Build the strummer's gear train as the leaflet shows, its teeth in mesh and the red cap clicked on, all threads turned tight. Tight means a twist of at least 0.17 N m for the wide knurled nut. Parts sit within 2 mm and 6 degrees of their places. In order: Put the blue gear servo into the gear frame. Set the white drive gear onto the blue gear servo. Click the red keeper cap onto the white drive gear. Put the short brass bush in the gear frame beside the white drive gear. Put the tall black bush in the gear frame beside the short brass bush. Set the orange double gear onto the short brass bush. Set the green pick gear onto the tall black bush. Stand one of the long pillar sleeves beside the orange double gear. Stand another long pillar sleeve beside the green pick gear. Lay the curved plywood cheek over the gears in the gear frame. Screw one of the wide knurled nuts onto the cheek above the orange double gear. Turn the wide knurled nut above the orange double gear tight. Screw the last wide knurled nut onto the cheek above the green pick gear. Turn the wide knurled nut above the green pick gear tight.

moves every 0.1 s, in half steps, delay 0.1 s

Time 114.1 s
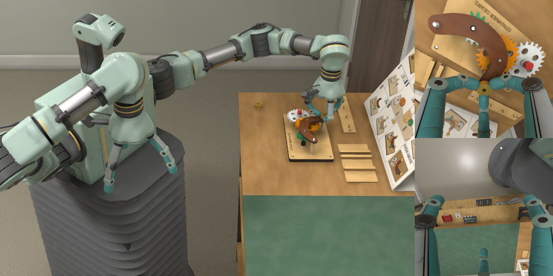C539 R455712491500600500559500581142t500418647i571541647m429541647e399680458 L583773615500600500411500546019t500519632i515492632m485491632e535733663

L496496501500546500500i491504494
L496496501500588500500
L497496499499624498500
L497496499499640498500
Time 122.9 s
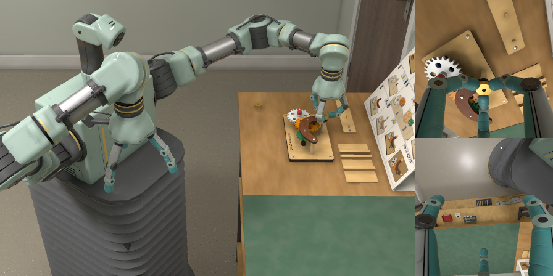C539 R455712491500600500559500581142t500418647i571541647m429541647e399680458 L583773615500600500598500483019t500517632i515492632m485491632e533725664

L496496498500648500500
L496496498500648500500
L496496498500648500500
L494496499500648500500
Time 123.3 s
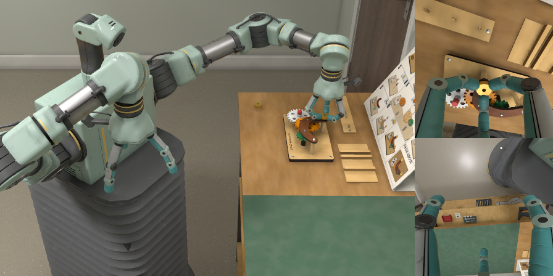C539 R455712491500600500559500581142t500418647i571541647m429541647e399680458 L583773615500600500556500417019t500517632i515492632m485491632e533723664

L494496499500648500500
L494496499500648500500
L494496499500646500500
L494498499500646500500
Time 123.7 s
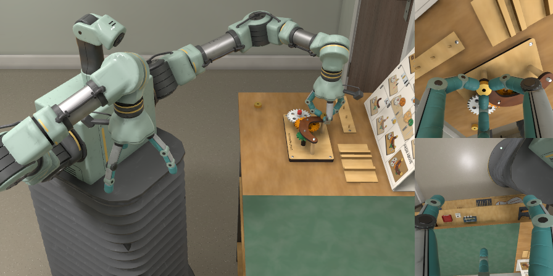C539 R455712491500600500559500581142t500418647i571541647m429541647e399680458 L583773615500600500479500402019t500517632i515492632m485491632e532722664

L494498499500646500500
L496498501500648500500
L496498501500648500500e498484497
L496496501500624500500t500495497i493503496m508504495
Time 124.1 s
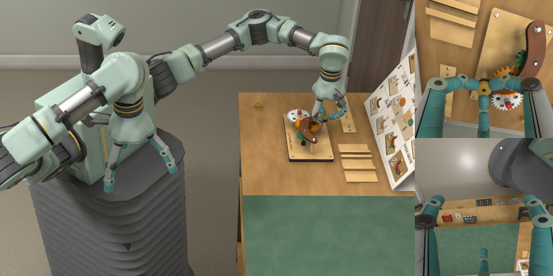C539 R455712491500600500559500581142t500418647i571541647m429541647e399680458 L583773615500600500416500446019t500517632i515492632m485491632e532720664

L496496501500582500500t500500499i499500500m501500500
L496498501500542500500t500502500i501499500m499499500
Lt500503500i502499500m498499500
Lt500504500i503499500m497499500
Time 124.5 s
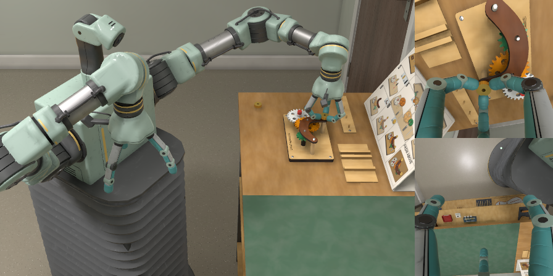C539 R455712491500600500559500581142t500418647i571541647m429541647e399680458 L583773615500600500402500480023t500519632i516490632m483489633e532719664

Lt500504500i504498500m496498500
Li504498500
Lm498499500
L497496499500492500500t500501501
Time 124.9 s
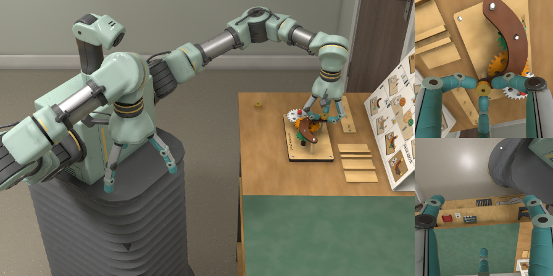C539 R455712491500600500559500581142t500418647i571541647m429541647e399680458 L583773615500600500402500480031t500523632i520489632m480488633e532719664

L498496501500454500500
L498496501500412500500
L497496499500376500500
L497496499500360500500
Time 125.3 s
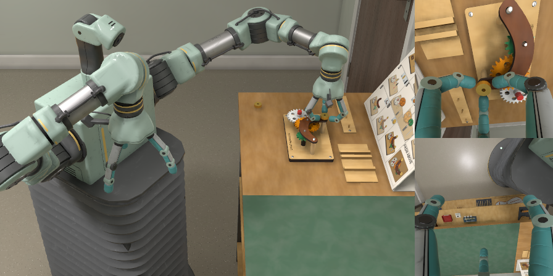C539 R455712491500600500559500581142t500418647i571541647m429541647e399680458 L583773615500600500415500447032t500524633i521488632m479488633e532720664

L497496499500354500500
L497496499500354500500
L497496499500354500500
L497496499500352500500
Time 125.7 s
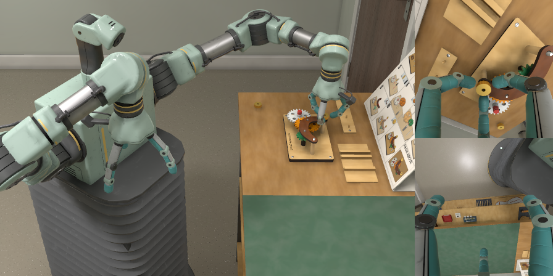C539 R455712491500600500559500581142t500418647i571541647m429541647e399680458 L583773615500600500478500403032t500524633i521488632m479488633e532722664

L497496499500352500500
L497496499500352500500
L497496499502352499500
L497496499502354499500
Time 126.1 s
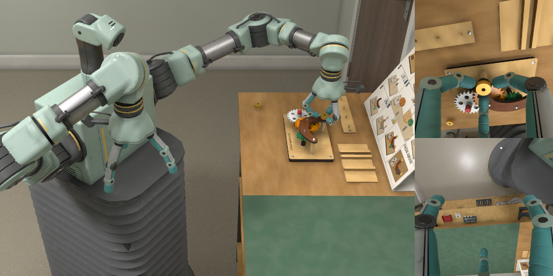C539 R455712491500600500559500581142t500418647i571541647m429541647e399680458 L583773615500600500555500416032t500524633i521488632m479488633e533724664

L497496499500352500500e504504495
L497498499500354500500
L497496499500352500500
L496496501500352500500
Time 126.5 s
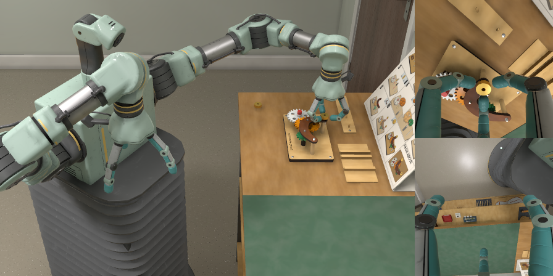C539 R455712491500600500559500581142t500418647i571541647m429541647e399680458 L583773615500600500598500480032t500524633i521488632m479488633e533725664

L496496501500352500500
L496498501500352500500
L497498499500354500500
L497498499500354500500
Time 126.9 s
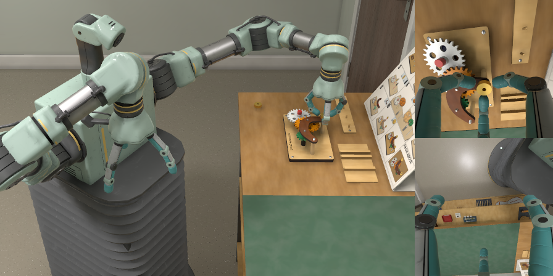C539 R455712491500600500559500581142t500418647i571541647m429541647e399680458 L583773615500600500582500557032t500524633i521488632m479488633e533727664

L497496499500354500500
L497496499500352500500
L497496499500352500500
L497496499500352500500
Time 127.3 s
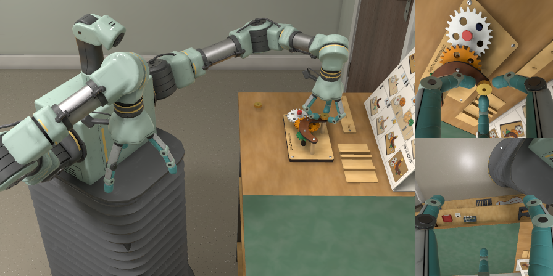C539 R455712491500600500559500581142t500418647i571541647m429541647e399680458 L583773615500600500517500599032t500524633i521488632m479488633e534729664

L497496499500352500500
L497496499500352500500t500495500i497502501m504502500
L497498499500354500500t500494500i496502501m504503500e504508495
L497498499500360500500i496502500m504503500
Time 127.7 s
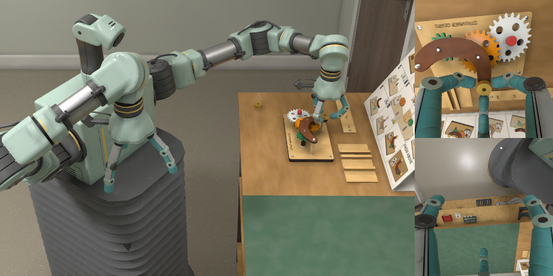C539 R455712491500600500559500581142t500418647i571541647m429541647e399680458 L583773615500600500441500581026t500520633i519489633m482489633e534731663

L497496499500398500500t500496500i495503500m504503500
L497496499500440500500t500501500i495503500m505503500
Lt500502499i498501499m500500499
Lt500496497i495502496m505503496
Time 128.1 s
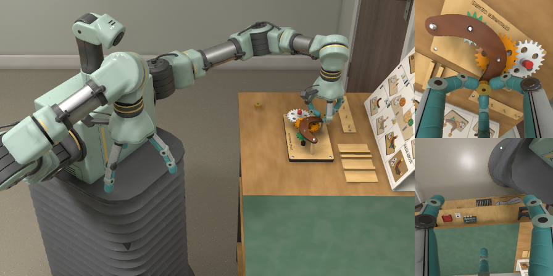C539 R455712491500600500559500581142t500418647i571541647m429541647e399680458 L583773615500600500412500547022t500520633i516492634m484491634e534732663

Lt500491495i489505492m511506492
Lt500489493i486507489m515509489
L497496499500524500500t500490494m514508490
L497496499500566500500i487507490
